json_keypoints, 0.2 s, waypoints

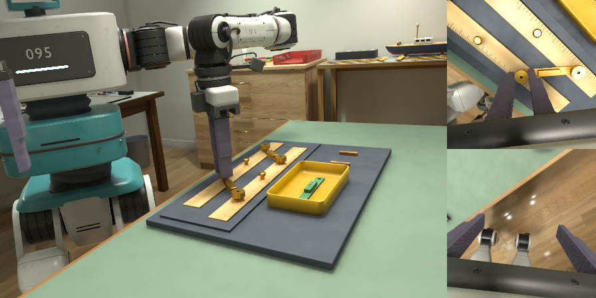R 484 -67 170, 0 0 -100, 0 -100 0, 128. L 334 313 47, 0 0 -100, 100 2 0, 24. Base. Camera 1011 135 307, -92 25 -30, 29 95 -10
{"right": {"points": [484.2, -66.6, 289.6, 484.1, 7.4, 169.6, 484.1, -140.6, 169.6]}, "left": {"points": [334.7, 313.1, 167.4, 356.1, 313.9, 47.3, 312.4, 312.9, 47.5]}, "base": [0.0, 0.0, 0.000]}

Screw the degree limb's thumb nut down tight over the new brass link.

{"right": {"points": [484.7, -66.2, 290.1, 484.7, 7.8, 170.1, 484.6, -140.2, 170.1]}, "left": {"points": [334.9, 314.5, 168.0, 340.3, 306.2, 48.0, 328.2, 322.1, 48.0]}, "base": [-0.1, 0.0, 0.000]}
